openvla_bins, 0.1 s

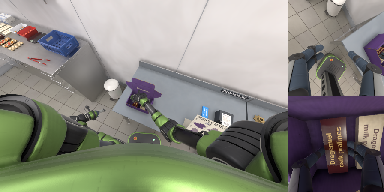R -76 54 1012, 6 30 95, 93 33 -16, 51, tips 0 -34 145, 12 34 146, -12 34 146. L -381 149 836, 7 5 100, 86 -51 -3, 63, tips 0 41 146, 12 -39 147, -12 -40 147. Base. Camera 962, 0 -44 -90

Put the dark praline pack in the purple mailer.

128 128 129 128 128 128 73 128 128 128 128 128 128 128 128 128 128 128 128 128 128 128 129 128 128 128 128 128 128 128 128 128 128 128 128
